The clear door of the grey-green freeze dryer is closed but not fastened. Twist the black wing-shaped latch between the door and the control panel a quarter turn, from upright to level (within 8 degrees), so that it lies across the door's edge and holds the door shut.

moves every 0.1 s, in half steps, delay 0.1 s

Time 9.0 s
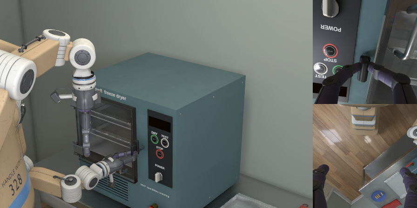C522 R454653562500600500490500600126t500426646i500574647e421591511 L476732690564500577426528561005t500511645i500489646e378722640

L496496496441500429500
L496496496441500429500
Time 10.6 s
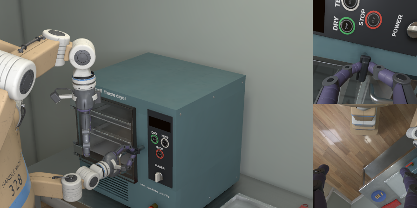C522 R454653562500600500490500600126t500426646i500574647e420591512 L476732690564500577519597485006t500512645i500489646e377725629

L497496497515500519500t500505500i500495500
L497496497515500519500t500516500i500484500
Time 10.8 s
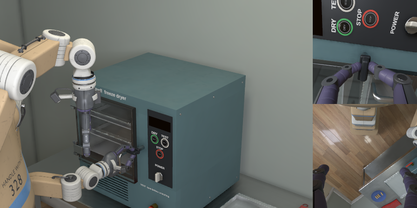C522 R453653562500600500490500600126t500426646i500574647e420591512 L476732690564500577512599490010t500514646i500487647e377724630

L492496488511500512500
L481498477t500511500i500489500
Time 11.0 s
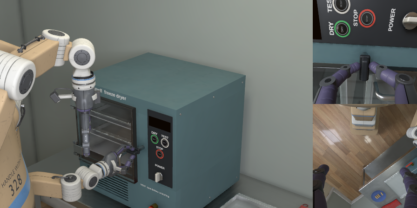C522 R453653562500600500490500600126t500426646i500574647e420591512 L476732690564500577506600495019t500518646i500483647e377724630

L469498458t500503500
L458496446
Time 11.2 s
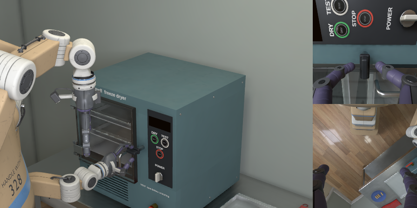C522 R454653562500600500490500600126t500426646i500574647e421591512 L474732688564500577504600497039t500528646i500473647e375724629

L451496442
L451496442
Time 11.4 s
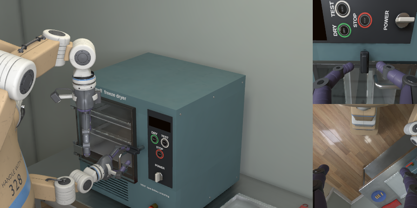C522 R454653562500600500490500600126t500426646i500574647e421591512 L470732683564500577504600497040t500529646i500472647e371724626

L459496451
L471496464
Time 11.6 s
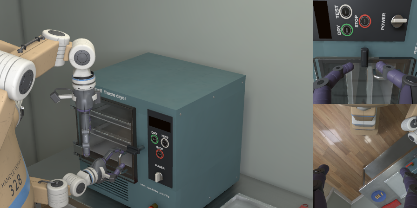C522 R453653562500600500491500600126t500426646i500574647e421591512 L465732677564500577504600497040t500529646i500472647e367724623

L485498478
hold
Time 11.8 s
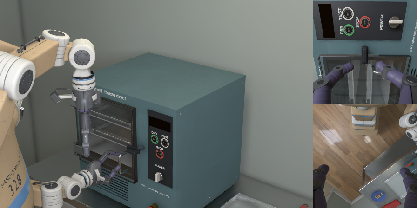C522 R453653562500600500491500600126t500426646i500574647e421591512 L462732673564500577504600497040t500529646i500472647e364723620

hold
L499496499
